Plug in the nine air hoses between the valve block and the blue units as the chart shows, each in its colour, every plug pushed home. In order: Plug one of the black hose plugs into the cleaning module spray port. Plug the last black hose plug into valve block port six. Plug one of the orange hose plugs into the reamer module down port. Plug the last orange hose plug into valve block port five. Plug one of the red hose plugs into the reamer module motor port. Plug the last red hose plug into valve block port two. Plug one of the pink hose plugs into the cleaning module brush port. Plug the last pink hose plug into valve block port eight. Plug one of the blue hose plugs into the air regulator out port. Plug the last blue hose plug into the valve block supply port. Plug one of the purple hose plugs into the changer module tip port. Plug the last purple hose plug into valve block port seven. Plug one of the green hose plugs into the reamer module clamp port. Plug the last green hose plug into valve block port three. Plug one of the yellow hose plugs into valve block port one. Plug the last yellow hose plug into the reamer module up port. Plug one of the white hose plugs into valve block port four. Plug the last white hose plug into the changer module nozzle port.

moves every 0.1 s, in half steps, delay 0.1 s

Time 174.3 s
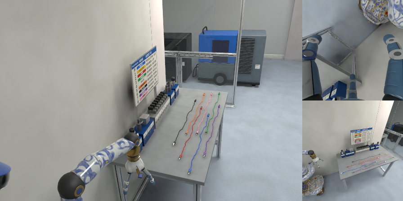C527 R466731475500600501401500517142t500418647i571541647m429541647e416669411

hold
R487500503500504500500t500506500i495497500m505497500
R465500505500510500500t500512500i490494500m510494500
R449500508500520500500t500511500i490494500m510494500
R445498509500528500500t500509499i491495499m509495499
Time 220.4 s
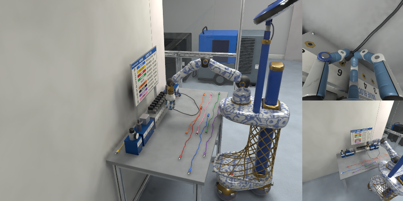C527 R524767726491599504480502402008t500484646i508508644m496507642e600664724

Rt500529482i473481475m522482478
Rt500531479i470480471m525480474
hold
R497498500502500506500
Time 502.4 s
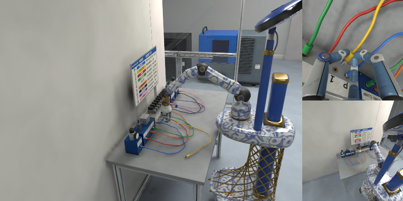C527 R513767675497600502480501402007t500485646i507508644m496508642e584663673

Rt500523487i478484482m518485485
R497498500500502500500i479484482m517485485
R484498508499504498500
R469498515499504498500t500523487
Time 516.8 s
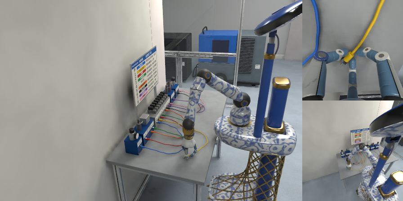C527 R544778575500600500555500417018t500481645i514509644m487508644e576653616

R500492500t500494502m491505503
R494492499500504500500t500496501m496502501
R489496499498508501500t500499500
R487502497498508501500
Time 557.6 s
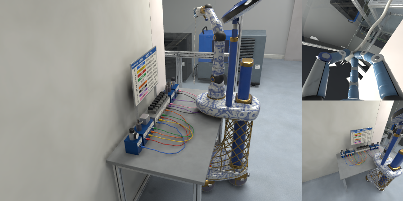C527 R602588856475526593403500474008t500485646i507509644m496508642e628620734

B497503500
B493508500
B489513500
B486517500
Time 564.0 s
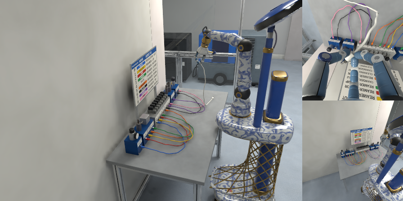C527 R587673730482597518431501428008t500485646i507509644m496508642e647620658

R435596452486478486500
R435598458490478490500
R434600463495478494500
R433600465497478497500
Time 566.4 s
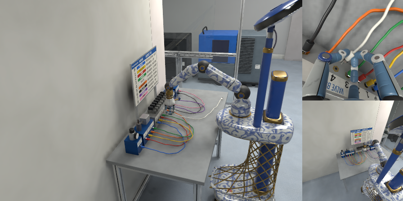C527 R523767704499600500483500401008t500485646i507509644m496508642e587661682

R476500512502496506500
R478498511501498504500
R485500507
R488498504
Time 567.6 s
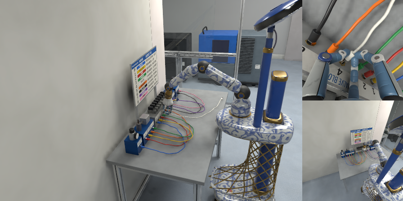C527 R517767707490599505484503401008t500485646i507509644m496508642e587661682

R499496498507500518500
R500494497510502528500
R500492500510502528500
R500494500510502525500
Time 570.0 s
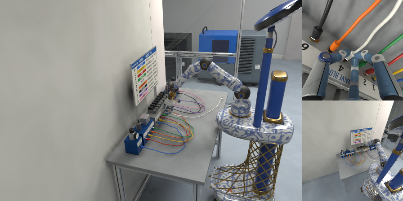C527 R515767708472595512482507402008t500486646i507509644m497509642e591655680

R476492509
R476492509
R481496505
hold
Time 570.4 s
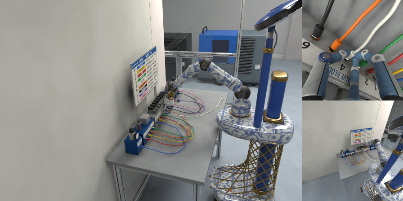C527 R514766708473596511482507402008t500486646i508509644m498509642e590656681

R488498502
R497498500
R503498497
R505498496
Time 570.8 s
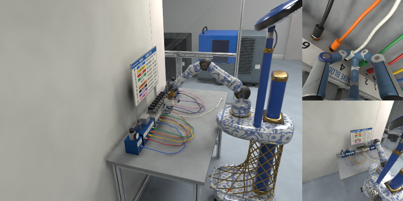C527 R514767708472595512482507402008t500485646i507509644m497509642e591655680

hold
R503498497
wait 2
R500498500
hold
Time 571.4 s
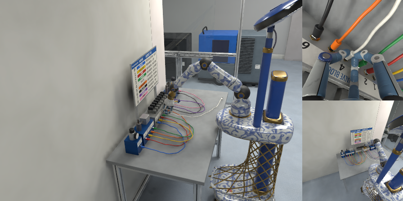C527 R514767708471595512482507402007t500485646i507509644m497509642e591655680

R502498499
hold
Rt500530480i471479473m523482477
Rt500519489i482486486m513488489
Rt500503497i500496498m496499500
Rt500495500i510502502m487504504
Rt500495500i511502502
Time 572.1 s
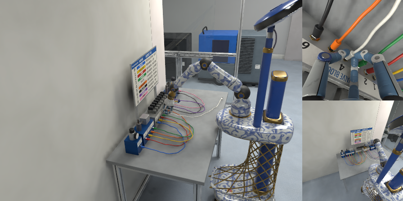C527 R515766708471595512482507402011t500483646i508509644m493508643e591655680

Rt500495501i512502503m489502504
Rt500498500i510501502m491500502
Ri508500502m492499502
Rt500501500i502500501m492499502
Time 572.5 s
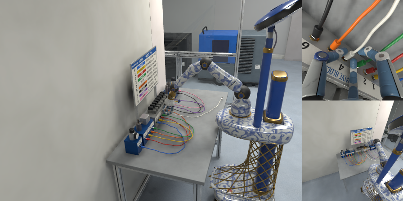C527 R515767708471595512483507402026t500479646i521511647m485511646e591654680

R498498501i498500499
Ri496499499m493499501
hold
Rm494498500
hold
Ri498500500
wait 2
R510478497499508498500t500496500i503502500m491501500
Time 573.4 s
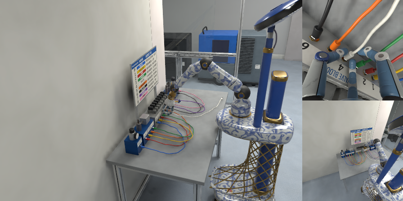C527 R515767708471595512483507402025t500479647i518511647m482510647e591654680

R525458493497514497500m490501500
R549446496496522493500i504501500m492502500
R568446507495530491500i502500500m501502500
R580456522495536491500m505501500
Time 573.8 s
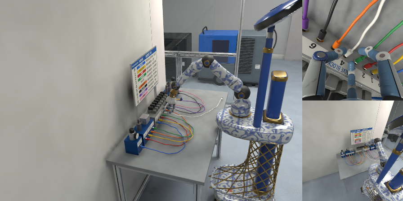C527 R522758707475596514471506404036t500476647i521512647m473511647e598645676

R583468535494536489500
R584482545494536489500
R584490550492536491500
R583494551492536491500m501500500
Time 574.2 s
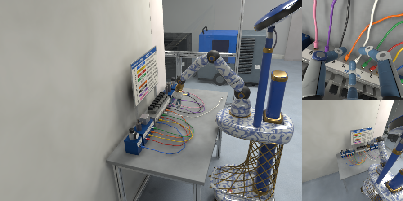C527 R540753714484598515448504415033t500476647i521512647m478512647e606639676

R583494554492536491500
R580496554492536494500
R581496552492534494500
R581496552492534494500
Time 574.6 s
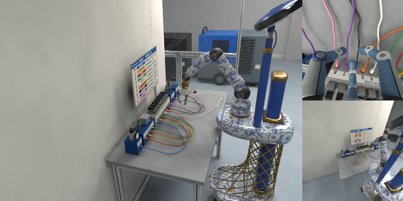C527 R558752725492599512428503431033t500476647i521512647m479512647e611637680

R581496552491534495500
R583496554491536495500
R583496554491536495500
R577496551490534498500
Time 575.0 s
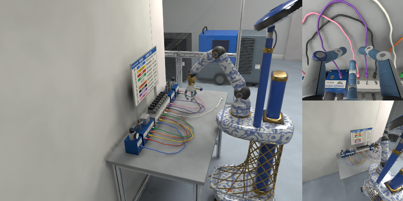C527 R576751736498600506413501452033t500476647i521512647m479512647e617636685

R573498549492532499500
R557498539493524498500
R540498527496518498500
R521498514
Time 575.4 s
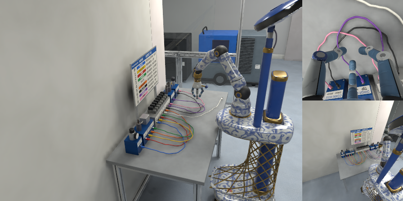C527 R589750745500600500404500471033t500476647i521512647m479512647e621637690

R509498505
hold
hold
B500499500
B500493500
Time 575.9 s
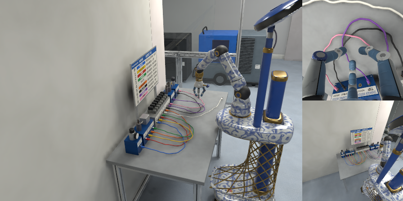C527 R592750747500600500404500473033t500476647i521512647m479512647e621637691

B499481500
B497470500
B497464500
R500500500 B497464500
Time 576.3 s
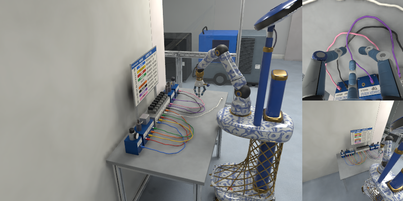C527 R596750755500600500404500473033t500476647i521512647m479512647e626637700

B497469500
B498480500
hold
hold
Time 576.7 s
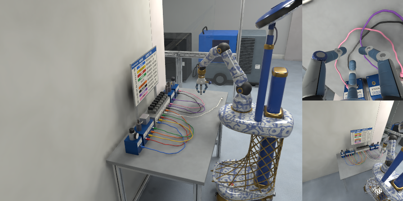C527 R601750765500600500404500473033t500476647i521512647m479512647e630637709

hold
hold
hold
hold
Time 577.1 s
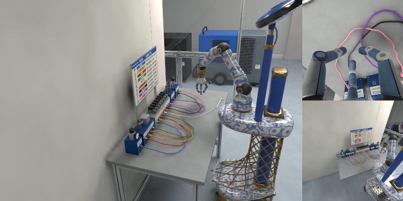C527 R600750765500600500404500473033t500476647i521512647m479512647e630637709

hold
hold
R524502504500506500500
R550506508500514500500
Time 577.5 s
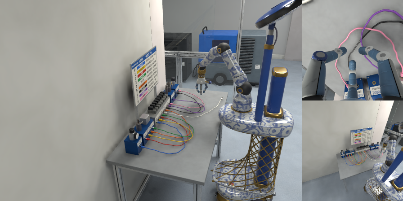C527 R602751765500600501403500474033t500476647i521512647m479512647e631637709

R574508512500524500500
R584510511500532500500
R593510512500536500500
R593510512499536498500
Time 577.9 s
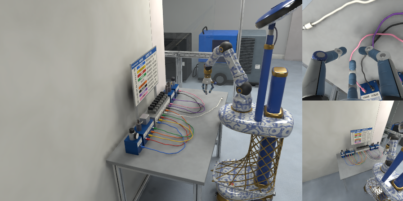C527 R619753767499600501400499495033t500476647i521512647m479512647e636635710

R591512514499536498500
R588516513499536498500
R590518512500536500500
R588522513502536499500
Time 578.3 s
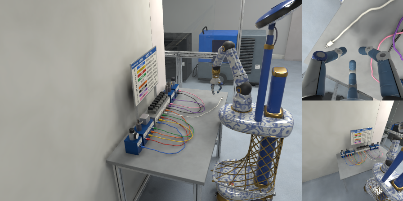C527 R638756770500600500402500522033t500476647i521512647m479512647e642635713

R583530513500536497500
R573538510499534498500
R546542506500528500500
R521540501500520500500
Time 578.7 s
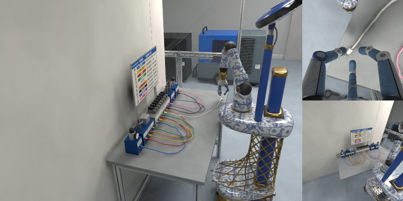C527 R653764772500600500410500545033t500476647i521512647m479512647e646639720

R504524499
R500508500502502499500
R500500500
hold
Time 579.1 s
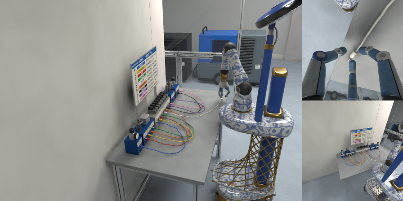C527 R654767772500600500412500548033t500476647i521512647m479512647e646641722

hold
hold
R493522526500502500500
R488544549
R490548539
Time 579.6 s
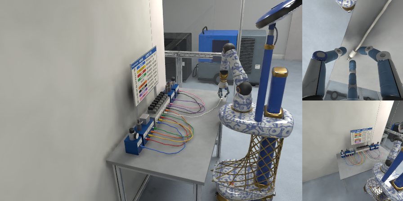C527 R652771777500600500413501549033t500476647i521512647m479512647e645646727

R496536514
R500524500501500502500
R500516500
R500508500
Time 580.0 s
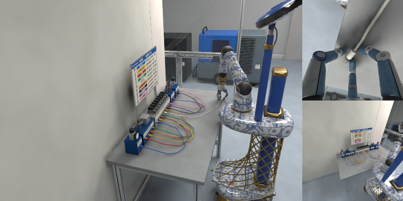C527 R652777779500600499413500549033t500476647i521512647m479512647e645650731

R499502498
hold
hold
Rt500505500i495498500m504498500
hold
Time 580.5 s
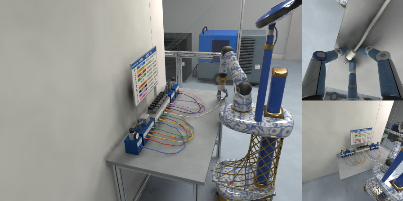C527 R652777779500600500413500549031t500477647i521512647m479512646e645650731

Rt500505500i495497500m504498500
Rt500505500i495497500m504498500
Rt500505500i496497500m504498500
Rt500500499i496497500m499500500
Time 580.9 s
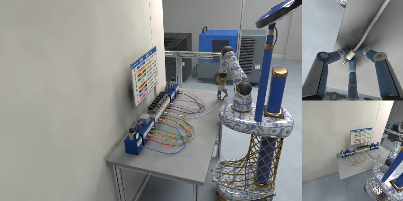C527 R652777779500600500413500549020t500482647i515509647m483510647e645650731

Rt500506497i493496496m507496496
Rt500519490i478487485m523487486
Rt500530483i467481472m534480474
Rt500525486i473482479m524484482
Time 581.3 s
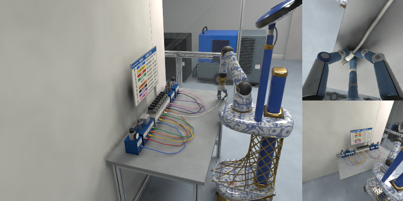C527 R652778779500600500413500549007t500484646i507508643m495508641e645650731

Rt500522488i480485484m515486488
hold
Rm515486487
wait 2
R493476504500494500500
